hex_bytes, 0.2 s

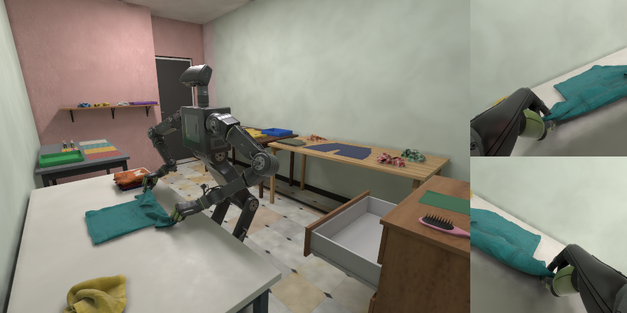R -546 563 1280, -29 84 -45, -69 -51 -51, 0, tips 14 39 124, 16 54 125, 6 44 68, -10 42 59, -22 40 53. L -289 560 926, -59 81 -1, 70 51 50, 0, tips 14 -40 124, 16 -54 126, 6 -44 68, -10 -42 59, -22 -40 53. Base. Camera 1370, -1 27 96, 100 2 0

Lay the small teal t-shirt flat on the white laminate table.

800800800800800800E2A80576581E7F88858138007FD8188017FA8138057F682F800800800800800800DF97FA89B8177F67708098007FD80F7FD80781D80480A82F800800800
